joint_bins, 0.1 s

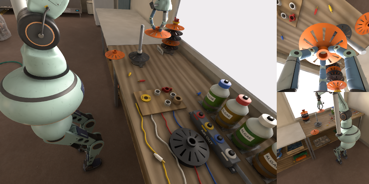R joints -1 24 79 -1 69 -73, 543 10 1089, 1 -1 -100, 27 96 0, 32, tips 0 -23 146, 22 12 146, -21 12 146. Torso joints 283. Base. Camera 6 -614 1324, 44 60 -67, 85 -51 10

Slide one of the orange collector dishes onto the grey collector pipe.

119 126 127 127 131 137 32 128 128 128 128 128 128 128 128 128 128 128 128 128
